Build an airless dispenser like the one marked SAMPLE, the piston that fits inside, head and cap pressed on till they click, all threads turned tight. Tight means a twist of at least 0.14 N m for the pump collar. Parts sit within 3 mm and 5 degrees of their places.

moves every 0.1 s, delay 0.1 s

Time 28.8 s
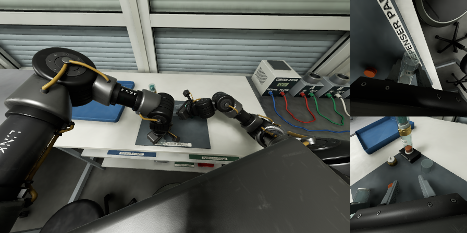C553 R498629359434559546557500583051e600614314 L479643319485598515432500427037e440539306 E480553

hold
hold
L500495500500498499500
L500489499499497498500
L499481499497494496500
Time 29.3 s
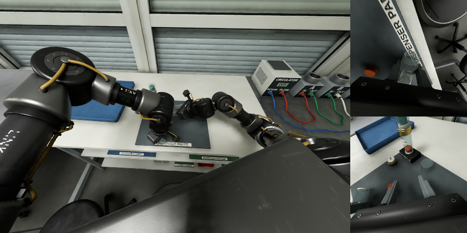C553 R498629359434559545557500583051e600614313 L479641319486598514434501425037e439538306 E480553

L499477499495491495500
L498481500494488493500
L498489500494486491500
L497495500493484489500
L497498501494484489500
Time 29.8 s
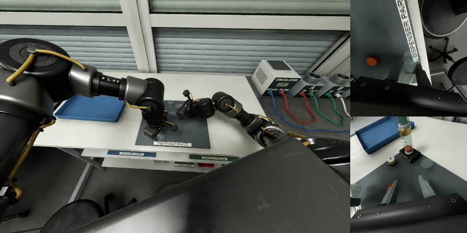C553 R498629359434559546556500583051e600614314 L478633319497600502451500413037e427536305 E480553

L497498502495484489500
L497498501495484488500
L497497502496484488500
L497498502497484488500
L497498503497483488500
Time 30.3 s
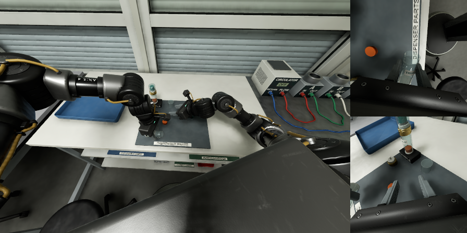C553 R498629359434559546556500583051e600614314 L476632320518598496477500403037e411541303 E480553

L497497503498483487500
L497497504499484487500
L497497504500484487500
L497497504500484488500
L497497504501484488500
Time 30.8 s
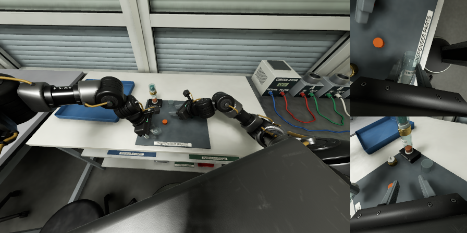C553 R498629359434559545556500583051e600614314 L475631322537593501503500400037e397548298 E480553

L496497505502484488500
L496497505502483487500
L496497506503484487500
L496498506504484488500
L496498506505484488500
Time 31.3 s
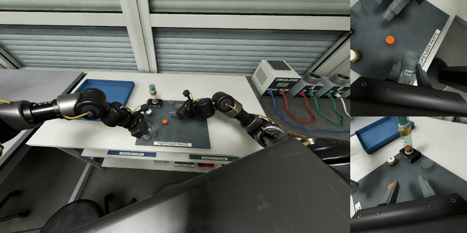C553 R498629359434559545556500583051e600614314 L473630324554583517531500405037e382558289 E480553

L496498506505483488500
R498501498 L496499507506484489500
R495502495500499500500 L495500508506484490500e485524479
R490504490500497500500 L495500508507483490500e486526478
R487505487500495500500 L495499508508483490500e488529477
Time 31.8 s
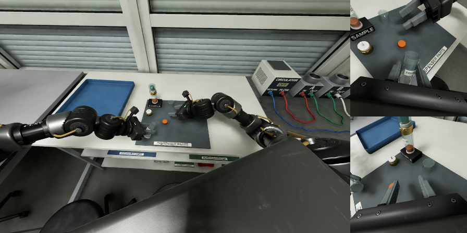C553 R496630357433559544555500583051e599615313 L471629329559567544559500420037e371572276 E480553

R484507484500494499500 L495500507509484490500e491532476
R483508482499494499500 L495500508509484490500e494535475
R483507483499495500500 L494500508510484491500
R485507484500495500500 L494500508510483492500
R489505488500496500500 L493500507511483493500
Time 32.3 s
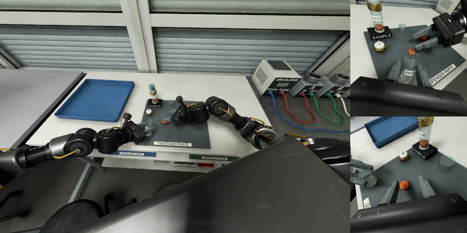C553 R488633350430560538548500588051e594618313 L468629332554551566578500437037e369585266 E480553

R493503492 L493500507511483493500
L492499507512483494500
L493499507512483494500
L492499507512484495500
L493500506511485496500
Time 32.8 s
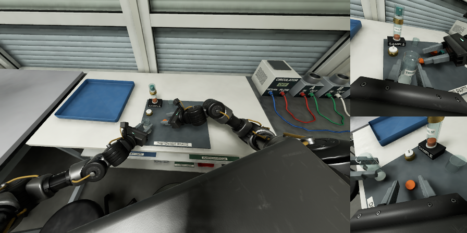C553 R486634347429560536545500589051e592619312 L465629336537532587592499462037e376609252 E480553

L494500505509488498500
L496499503507492499500
L498498502504496499500
L500499501
hold
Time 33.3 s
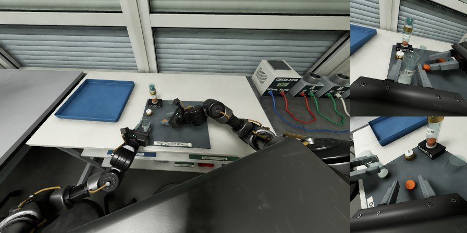C553 R486634347429560536545500589051e592619312 L462629337524521595597499476037e387623245 E480553

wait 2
L500500500
L500501500
L500503500
L500505500
L500505500
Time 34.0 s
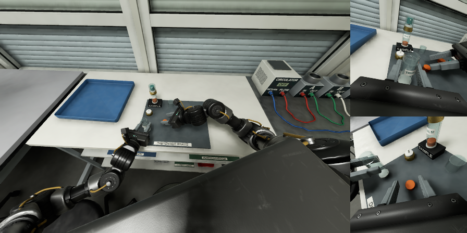C553 R486634347429560536545500589051e592619312 L462630338524521595597499476037e388623245 E480553

L500505500
L500504499
hold
hold
L500501500
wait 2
R497508501500499500500
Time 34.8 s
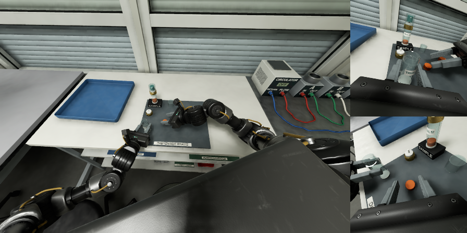C553 R486634347429560536545500589051e592619312 L462632338524521595597500476037e388624244 E480553

R494515503
R495517503
R498512501
R499507500
R500503500
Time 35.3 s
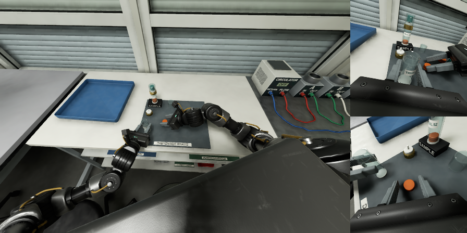C553 R484640348428560535544500590051e591623308 L462632337524521595597500476037e388624244 E480553

hold
R500500500500500500460
R500500500500500500460
R500500500500500500460
R500500500500500500460
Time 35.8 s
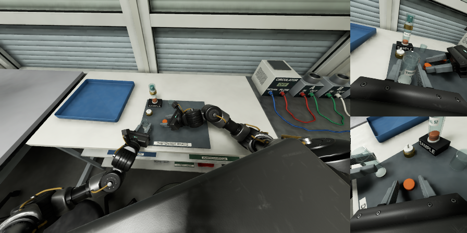C553 R484640348428560535545500590045e591623307 L462632338524521595597500476037e388624244 E480553

R500500500500500500469
hold
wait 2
R500492500e497498505
R499483500500499500500e496492513
R497470499
